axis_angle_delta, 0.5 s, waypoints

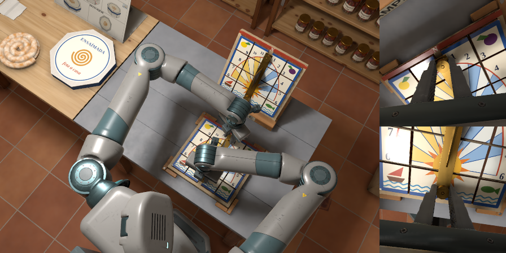R 359 33 50, 0 0 -100, 13 -99 0, 23. L 555 54 51, 0 0 -100, -26 -96 0, 25. Base. Camera 60 -145 1407, 29 24 -93, 65 -76 1

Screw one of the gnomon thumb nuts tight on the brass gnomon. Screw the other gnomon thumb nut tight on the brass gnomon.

right position: 0.1 -0.1 -0.1; rotation: 0.00 0.00 -1.00 74.6; gripper: 1.4
left position: 0.0 0.1 -0.1; rotation: 0.00 0.00 -1.00 75.4; gripper: 1.5
base: 0.0 0.0 0.0
